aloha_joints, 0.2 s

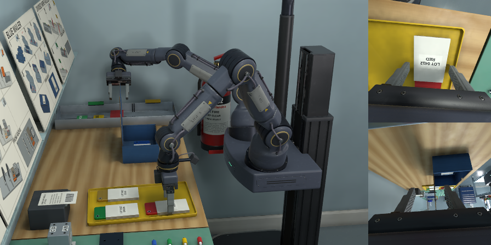R joints 16 58 -33 31 -124 -108 64, 608 -333 950, 3 77 -63, -100 3 -2, 62. L joints 9 31 -14 98 -16 47 -8, 455 361 812, -1 0 -100, -3 100 0, 84. Torso joints 437. Base. Camera 585 1734 1641, -12 -92 -37, -99 13 0
[0.151, 0.535, -0.240, 1.707, -0.283, 0.813, -0.135, 0.77, 0.286, 1.017, -0.573, 0.542, -2.170, -1.890, 1.115, 0.56, 0.437, 0.000, 0.000, 0.000]

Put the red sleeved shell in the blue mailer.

[0.162, 0.562, -0.241, 1.715, -0.284, 0.775, -0.135, 0.77, 0.286, 1.017, -0.574, 0.542, -2.170, -1.890, 1.115, 0.56, 0.437, 0.000, 0.000, 0.000]
